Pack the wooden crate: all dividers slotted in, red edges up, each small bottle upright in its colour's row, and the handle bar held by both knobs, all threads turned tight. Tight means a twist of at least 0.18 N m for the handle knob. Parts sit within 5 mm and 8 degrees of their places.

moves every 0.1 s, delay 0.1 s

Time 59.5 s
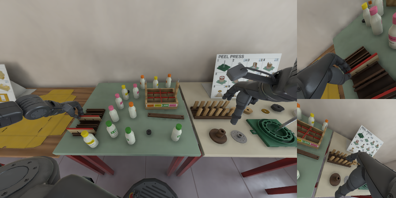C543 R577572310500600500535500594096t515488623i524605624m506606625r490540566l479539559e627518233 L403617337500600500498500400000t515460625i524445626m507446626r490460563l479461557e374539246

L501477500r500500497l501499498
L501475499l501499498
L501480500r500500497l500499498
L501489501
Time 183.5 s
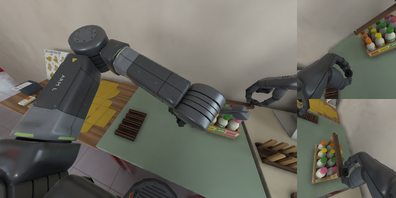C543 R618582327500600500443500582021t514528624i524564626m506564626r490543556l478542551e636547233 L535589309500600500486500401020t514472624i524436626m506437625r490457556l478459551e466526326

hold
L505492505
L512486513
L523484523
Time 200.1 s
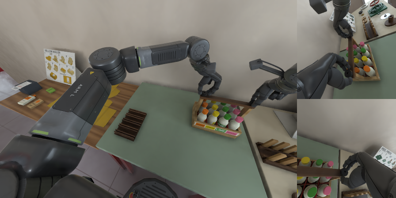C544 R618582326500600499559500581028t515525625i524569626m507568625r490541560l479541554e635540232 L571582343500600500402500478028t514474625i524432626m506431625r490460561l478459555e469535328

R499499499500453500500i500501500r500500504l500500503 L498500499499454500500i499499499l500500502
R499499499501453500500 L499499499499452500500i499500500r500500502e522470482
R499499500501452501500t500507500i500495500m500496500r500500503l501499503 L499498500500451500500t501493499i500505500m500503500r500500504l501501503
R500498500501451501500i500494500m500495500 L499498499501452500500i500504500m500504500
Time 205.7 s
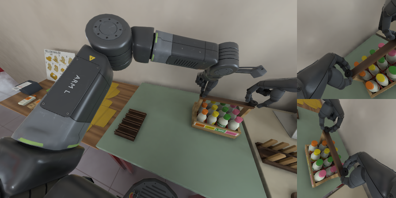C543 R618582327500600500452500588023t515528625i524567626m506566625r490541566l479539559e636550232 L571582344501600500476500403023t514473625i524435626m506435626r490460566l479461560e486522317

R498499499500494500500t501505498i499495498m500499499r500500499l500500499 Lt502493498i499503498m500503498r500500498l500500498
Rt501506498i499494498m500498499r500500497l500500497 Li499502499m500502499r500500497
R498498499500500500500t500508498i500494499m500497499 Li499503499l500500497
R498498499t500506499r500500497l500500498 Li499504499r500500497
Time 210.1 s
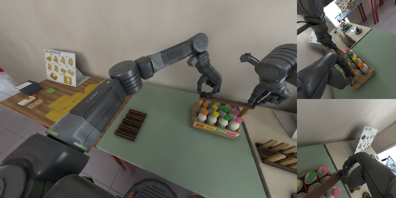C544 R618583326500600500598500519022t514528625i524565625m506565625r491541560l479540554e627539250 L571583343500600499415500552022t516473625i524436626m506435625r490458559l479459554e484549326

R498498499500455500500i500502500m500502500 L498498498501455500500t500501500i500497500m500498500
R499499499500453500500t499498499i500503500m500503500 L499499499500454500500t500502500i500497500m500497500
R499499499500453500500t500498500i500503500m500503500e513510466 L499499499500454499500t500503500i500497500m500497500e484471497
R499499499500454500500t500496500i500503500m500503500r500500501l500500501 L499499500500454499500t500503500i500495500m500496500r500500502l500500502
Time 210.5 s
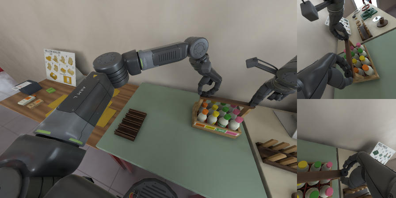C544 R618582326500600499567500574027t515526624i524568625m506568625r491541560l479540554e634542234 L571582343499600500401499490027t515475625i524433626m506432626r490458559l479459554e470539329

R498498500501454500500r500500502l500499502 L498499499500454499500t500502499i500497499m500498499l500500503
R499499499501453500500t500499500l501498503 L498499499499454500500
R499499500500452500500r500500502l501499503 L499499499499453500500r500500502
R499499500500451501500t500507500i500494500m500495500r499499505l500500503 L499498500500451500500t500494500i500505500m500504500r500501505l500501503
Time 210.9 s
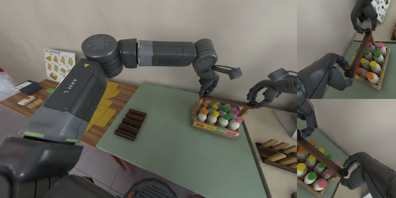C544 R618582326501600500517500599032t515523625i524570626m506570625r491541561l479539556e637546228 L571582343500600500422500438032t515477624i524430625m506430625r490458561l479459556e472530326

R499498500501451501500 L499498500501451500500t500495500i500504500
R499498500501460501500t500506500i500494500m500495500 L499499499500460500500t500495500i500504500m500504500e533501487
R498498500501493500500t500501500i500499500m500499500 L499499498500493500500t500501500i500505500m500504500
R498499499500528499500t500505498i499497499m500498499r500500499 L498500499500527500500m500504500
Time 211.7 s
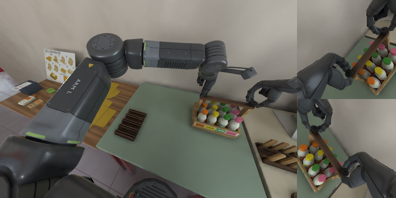C544 R618582326500600499502501600021t513529624i524565626m506566626r490540564l479539557e637548227 L571582344500600500432500427024t515473625i524435626m506434625r490460566l478460559e474532326

R499498500500547500500l500501498 L500499498500548499500i499505498r500500497l501500497e492526508
R499498500500547499500 L499499498499547499500r500500497
R498498499500547499500t503507498r500501498l500501498e486486535 L499498498499547499500t502495499r500500497l500500498
R499498499500547499500 L499499498500547500500i500504499l500500498
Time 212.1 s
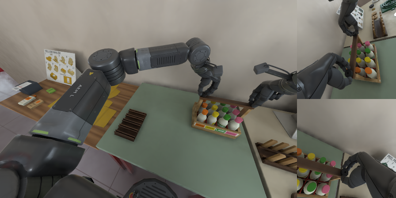C544 R618583327499600500564500577021t514528625i524564626m506565626r490540561l478540555e635544235 L571582344499600500401499485022t514472624i524435625m506435625r490460563l479460556e470543329

R499498499499547500500e481487538 L499498498500547500500
R499498499499545500500t502506499i499497499m500498499r500501499e479487537 L499499499500545499500t501495499i500503500r500499499l500499499
R499498499499517499500t500503500i500499500m500499500r500501500 L499499499500517499500t499498500i499500500m500501500
R499498499499482499500t499500500i500501500m500501500r500500501e506498487 L499499499501482500500t498500500i500499500m500499500r500500501l500500501e480494506
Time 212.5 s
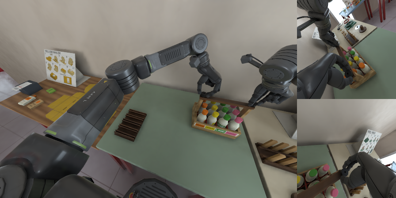C544 R618583326500600500598500518021t515528625i524565626m506564625r490541559l478541553e627539250 L571583343500600499415501553022t517473625i524437625m506436625r490459560l479460554e484550326

R499498499500460500500t500499500m500502500r500499501 L498499499501460501500t498500500i500497500m500498500
R498498498500454500500t500499500i500502500m500502500 L498499499501454500500t499501500i500497500m500497500e465478507
R499499499500453500500t500498500i500503500m500503500 L499499500500453499500t500502500i500497500m500497500
R499499500500453500500t500496500i500505500m500504500l500500501e512511469 L498499500500453499500t500503500i500496500m500497500
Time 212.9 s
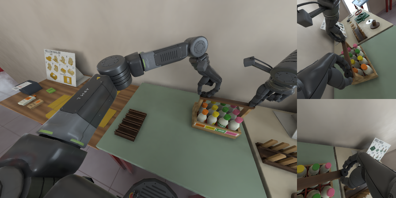C544 R618582326500600500581500559025t515526625i524567626m506566626r490540560l478541553e632540240 L571582343499600500400499510025t515474625i524434625m506433625r491460561l479460555e473544329

R498499500500454500500r500500502l500499502 L498499499500455499500r500500501l500500501
R498498499500454500500i500502500r500501503l501498503 L498498499500454500500r500500502l500501502
R499499499500453500500r500500504l501499503 L499498499500453500500l501501503
R500499500501451501500t501505500i500496500m500498500r500500504l501500504 L500498500500452500500t501496499i500502500m500501500r499500504l501501503
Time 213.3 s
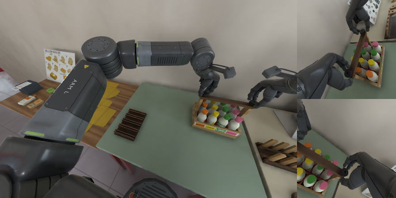C544 R618582326501600499520501598033t514523625i524571626m506570626r490541562l479539556e637545228 L571582343500600500420499440031t514477625i524430625m506430625r491460563l478461557e473528325

R499499500501451501500t501507500i500493500m500494500l500500503e501507502 L499499500500451500500t501492499i500505500m500504500l500500502
R499499500501451501500t500507500i500493500e498512514 L499499500500451500500t500494500i500505500r500500502e538495483
R498498500501460500500t500506499i500492499m500494499e497516519 L499499499500460500500t500496500i500505500m500504500e533506488
R498499500501477501500t500503499i499496499m500498499 L499499499500477500500t501501500i500501500m500504500
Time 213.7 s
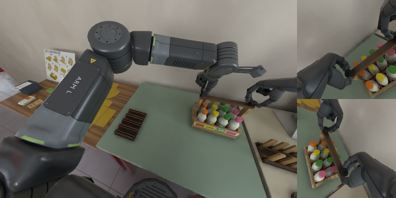C543 R618582327500600500454500589022t515528625i524566626m506566626r490540566l479539559e636551232 L571582344501600500474500403024t514472625i524434626m506434625r490460566l478461559e485526319

R498499499500493500500t500507498i499496499m500497499r500500498l500500498 Lt502496499i500501500m500501500
Rm500498499r500500497l501500497 Lt501492498i499502499m500501499r500500497l501499498
Rr500500497 Lt501493498
Rr500500497l501501497 L498499499t500494499i500503499m500503499r500500497l501500497
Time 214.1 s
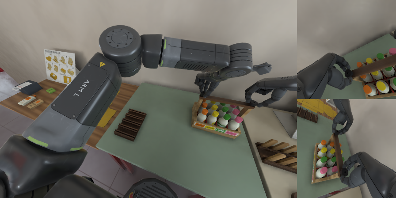C544 R618582326500600500444500583021t515528625i524565626m506565626r490540563l479539557e636551233 L571582343500600500487500401022t515471624i524435625m506434625r490460564l479460558e487526318

R498499499500502500500 L498499499500502500500i500504499r500500497l500500498
R498499499500517500500r500501498 L498499499500517500500l500500498
R498499499500535500500r500501498l500501499 L499499499500535500500r500499498l500499498
R498498499500546499500 L498499499500546500500
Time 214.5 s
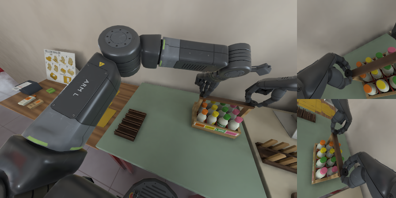C544 R617582326500600500457500590021t514529624i524565626m506565625r490541561l479540555e636551230 L570582343500600500471500404022t515471625i524435625m506434625r490460561l479460555e481527322

R498499500500549500500 L498499499500549499500
R499499500500549500500t503506499 L499499499499549499500r499499499e473521515
R499499500500548500500 L499499499499548500500l500500499
R499498499500547500500e494488520 L499498499500547500500
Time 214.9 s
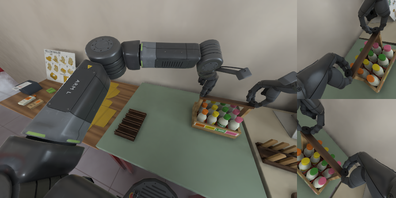C544 R618582326500600500524500597021t514529625i524564626m506566625r490541560l479541554e636547230 L571582343499600500417499444022t515471625i524435625m506434625r490458560l479459554e471535328

R499498499500547500500 L499499499500547499500
R499499499500547499500 L499499499500547499500
R499499500500547499500e485490536 L499499499500547499500
R499498500499547500500 L499499499500547500500
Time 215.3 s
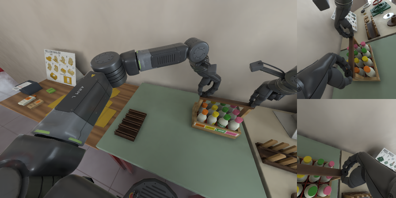C544 R618582326500600500579500561021t515529625i524565626m506565625r490541560l479541554e632544242 L571582343499600500400499507022t515472625i524435625m506434625r490458559l478459554e474547329

R499498499499546500500e479487538 L499499499500546500500
R499499499499524499500t501503499i500498499m500499499e487486519 L500499499500524500500t500497500i500501500m500501500
R499498499500488499500t500501500i500501500m500501500 L499498498501488499500t499500500i500499500m500499500e486494505
R499498498500463500500t500499500i500502500 L498498499501463500500t499500499i500498500m500498500
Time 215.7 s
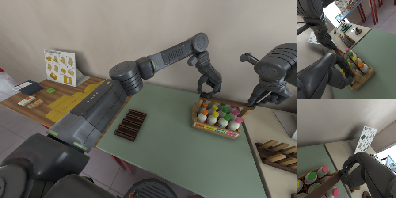C544 R618582326500600500598500522022t514527625i524564626m506565625r490541560l479541554e628539248 L571582343499600499413500549023t515474625i524436625m506435625r490458559l478459554e481549327

R498498498500454500500t500499500i500502500m500502500 L498498498501455500500t500500499i500497500m500497500e463479508
R499500499500453500500t499498500i500502500m500503500 L499500499500454500500t501502500i500497500m500497500
R499499500500453500500t500497500i500503500m500504500 L499499499500454499500t501503500i500496500m500496500
R499498500500454500500t500496500i499505500m500504500r500500502l500500502e510510471 L499499500500454499500t500504500m500498500r500500501l500500501
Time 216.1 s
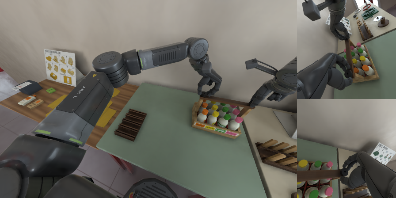C544 R618582326500600500572500569026t515526625i524567626m506567625r490541560l479541554e634542237 L571582343499600500400499496027t514474624i524433625m506432625r490458559l478459554e471542329

R498498500500454501500t500498500i499503500m500502500r500498503l500499504 L498499499500455500500t500502500r500500502l501502503
R498498499501453501500r500498503 L498499499500453500500r500500503e518469485
R499499499501452501500t500503499i500497499r500500505l500499504 L499499499500452500500t500498500r500501506l500501504
R500499500501451500500t500508499i500493499m500495500e501508501 L499498500500452500500t500494500i500505500m500505500l500500504e533479480
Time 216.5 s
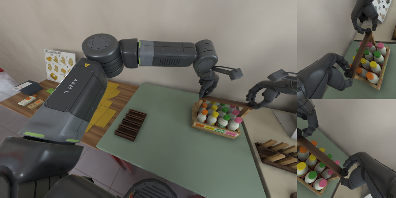C544 R618583326500600499506501600033t515523625i523571626m506571625r490539563l479540558e637548228 L571582343500600500429500430032t515477625i524430625m506430625r490459562l479461556e475526324

R499497501501451500500t500506500 L499498500500452500500r500501503
R498497501501463501500i500495500m500495500e498512515 L499499499500462500500t500495500i500505500m500505500e530504489
R498498500501497501500t500499500i500499500m500499500 L499499499500496500500t500495500i500505500m500505500e504521508
R498499499500530500500t500505498i500499499m500499499r500500499l500500499 L498500500500529500500t501500500i500503500m500501500e476521519
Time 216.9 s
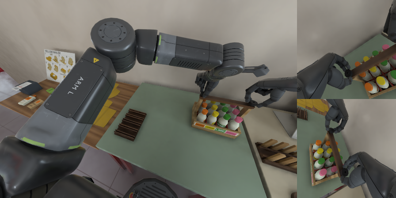C544 R618582327500600500453500588024t515527625i524566626m506566625r490540566l478539560e636550232 L571582343500600500475500403023t514472625i524434625m506434626r490460566l478461560e484524319

R497498499500546499500t500507498i500498499r500500497l501500497 L496499499500546500500t501495499i499501500m500503499r500500499l500500499
R497498499501548500500m500497499 L497499498500550500500t500492497i499500499r500500497l501500497
R499498500501548500500t502505499r500500497l501500497 L499499499499549500500t499493498i499502499
R500498500500548500500i499498500r500500497 L500499499499548499500t499495499i499504499r500500497l501499497
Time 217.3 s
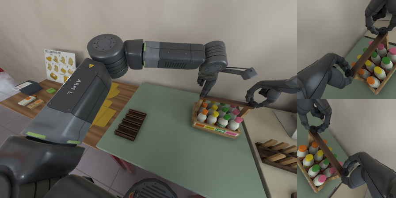C544 R618583326500600500503500600022t513529624i524565625m506567625r490540564l479539558e637548228 L571582343499600500431500428021t516471624i524434626m506434626r490460565l479461559e474532326

R499498500500547500500l500500498 L500499499500547499500m501503498r500500497
R499498500500547499500r499501497l500501498e490488529 L499499499500547499500i500503499r500500497l500500498e505527505
R499498500500547499500e486484533 L499499499500547499500l500499498e513520500
R499498499499547499500 L499498499500547499500
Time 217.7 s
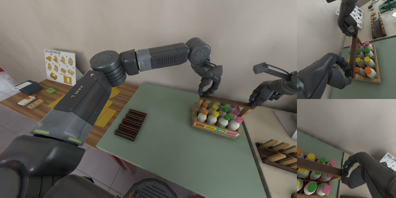C544 R618582326500600500571500571022t515529624i524565625m506566625r490541560l479540554e633543239 L571582343499600500400499495021t515472625i524435625m506435625r490460561l479460555e472545329

R499498499499547500500e481488538 L499498499500547499500m500502500r500499498l500499499
R499499499499543500500t501505499m500498499e480488535 L499499499500543500500t500495499i500502500r500499499
R499498499500514499500t500502500i500499500m500499500 L499498498500514500500t500498500i500501500m500501500
R499498499500479499500t500499500i500501500m500501500 L499498498501479500500t499500500i500499500m500499500r500501501e477491507
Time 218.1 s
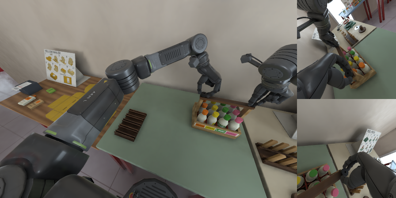C544 R618583326499600500598501521022t515528624i524565625m506565625r490541560l479540554e628540249 L571583343500600499413500549022t515472625i524435625m506435625r490459559l478459554e484549326

R499498498500458500500t500499500i500502500m500502500 L498499498501458500500t500500499i500498500m500498500
R499498498500453500500t500499500i500503500m500503500e517507463 L498499498501454500500t501501500i500497500m500497500
R499499499500452500500t500498500i500503500m500503500 L499499499500453500500t501502500i500497500m500497500
R498499500500453500500t500497500 L499499500500454499500t500503500i500497500m500496500
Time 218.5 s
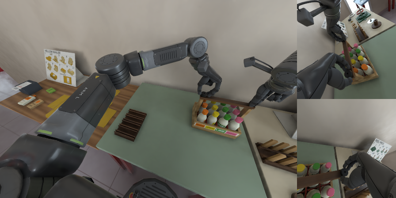C544 R618582326500600500575500567026t515527624i524568625m506568625r490541560l479540554e634542236 L571582343499600500400499500026t515474625i524433625m506432625r490460560l478459554e471540329

R498500500500454500500i500502500r500500502l500500502 L498499500500454499500t500503500m500498500r500500502l500501502e498466491
R499498500501454500500m500501500r500499504e507511478 L498499500500455499500i500498500l501502503
R499498499501452500500t500499500r500499505l500500503 L499498500500453500500r500500502
R499498499501451501500t500503500i500497500m500498500r500500504l501499504 L499498499500452500500t501495500i500502500m500502500r500500504l500501504e530473480
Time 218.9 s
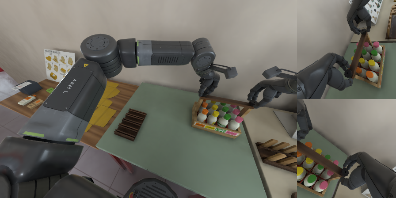C544 R618582326500600499519501598031t515524624i524570625m506570625r490540563l478540556e637546228 L571582343500600500420500440032t515477625i524430625m506430625r490460562l479461556e473527324

R499499500501451501500t500505500i500495500m500495500 L499499499500451500500t500493500i500505500m500505500l500500503
R499498501501451500500t500505500i500495500 L499499500500451500500t500493500m500505500
R498498501501471500500t500505500i500494500m500495500e498510512 L499499499500471500500t500494500i500505500m500505500e524513496
R498499500500508500500t500501500i500498500m500499500 L499499499500508500500t501499499i499505500m500501500
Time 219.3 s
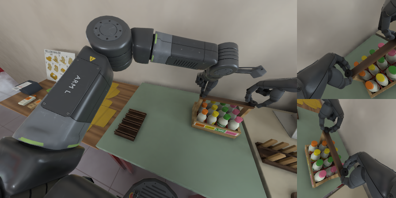C544 R618582327500600500453500588024t515528625i524566626m506566625r490540566l479539559e636550232 L571582344500600500475500403023t514472625i524434625m507434626r490460566l479461559e485524318

R498499499500537500500t500506498i500498499m500499499r500500499l500500499 L497499500499536500500t502494499i499501500m500503499
R497498499500547500500t500507498r500500497l500500497 L497499499500547500500t502491497i499500499m500504498r500499498l500499498
R498498499501549500500t501507498i499496499m500497499 L498499499500549500500t499491498r500500497l501500497
R499498500501548499500t502506499m500496499r500500497l501500498 L499499499500549500500i500504499r500500497l501500497
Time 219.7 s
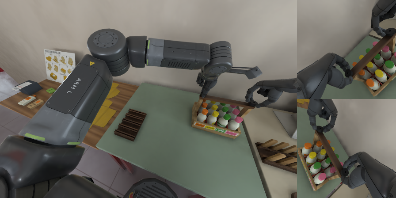C544 R618582326500600499500501600022t514529624i524565625m506566625r490540564l479539557e637548228 L571582343500600500433500426021t516470625i524434625m506434626r490460565l479460558e473532326

R499498500500548499500r500500497l501501498 L499498499499548499500r500500497l500500498
R499498500500547500500t503506499m500496499l500501498e491487524 L499498499499547499500r500500497l500500498
R499498499500547500500t502506499r500501498l500501498 L499499499500547499500
R499498499500547500500e486485533 L499498499500547499500t499493498r500499498l500499498
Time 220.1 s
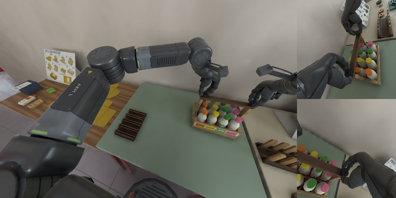C544 R618582326500600500562500578021t514529624i524564626m506565625r490540561l479540555e634544236 L571582343499600499401499483021t515471625i524435625m506434625r490460561l479461555e471544329

R499498499500547499500 L500498499500547499500
R499498499500547499500e480488538 L500499499500547500500
R499498499500536500500t501504499i500498499m500498499e483488528 L499499499500536500500t499494499i500501500m500502500
R499498499499503500500t500501500i500499500m500499500 L499498499501503500500t500498500i499500500m500501500e504496499
